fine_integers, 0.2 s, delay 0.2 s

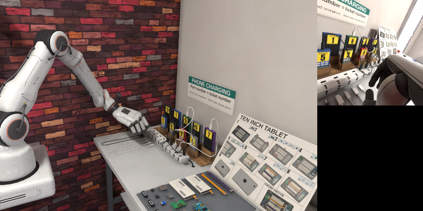R 666 196 71, 39 -4 -92, 49 -84 24, 0, tips 25 51 154, 26 82 156, 9 62 105, -14 57 93, -30 56 84. Base. Camera 134 -944 662, 46 83 -32, 88 -48 3
66571,19608,7063,28213,8328,5567,0,2453,5149,15389,2566,8220,15594,912,6155,10525,-1408,5730,9309,-3049,5563,8438,0,0,0

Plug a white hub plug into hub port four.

67845,19565,4347,30814,1984,6580,180,2424,4933,15477,2527,8377,15664,900,6162,10585,-1411,5737,9369,-3026,5586,8507,0,-1,0
